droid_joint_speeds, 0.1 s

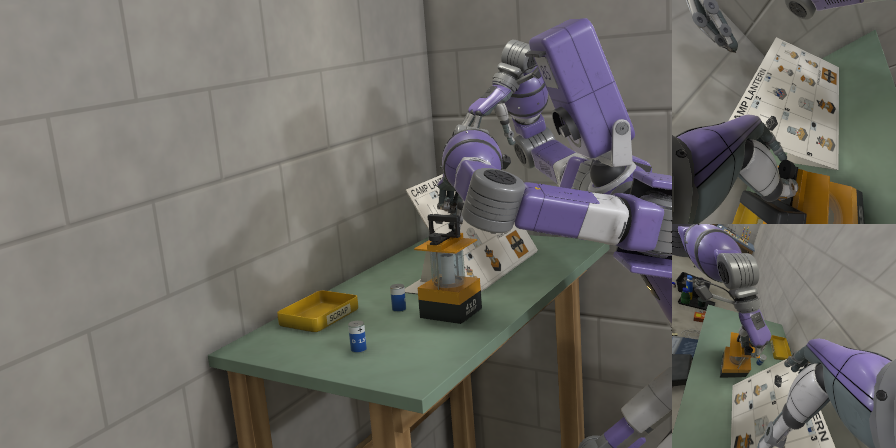R joints 145 78 -39 118 -63 115 -147, 302 -299 351, 0 0 -100, 94 34 0, 96, tips 15 -12 123, 21 106 124, 4 106 125, -13 107 122. L joints 138 12 -78 105 91 -66 11, 413 -154 201, 18 2 -98, -11 99 0, 17, tips 15 -24 125, 15 -70 126, 6 -43 74, -10 -40 66. Torso joints 324. Base. Camera 592 1596 643, 5 -97 -23, -99 -3 -11

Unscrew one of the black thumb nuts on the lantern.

[0.00, -0.01, 0.00, -0.01, -0.01, 0.01, 0.00, 0.00, 0.000, 0.000, 0.000, 0.000, 0.000, 0.000, 0.000, 0.000, 0.000, 0.000, 0.000, 0.000, 0.18, 0.00, -0.15, 0.11, -0.19, 0.03, 0.58, 1.00, 0.000, 0.000, 0.000, 0.000, 0.000, 0.000, 0.000, 0.000, 0.000, 0.000, 0.000, 0.000, -0.002, 0.000, 0.000, 0.00]
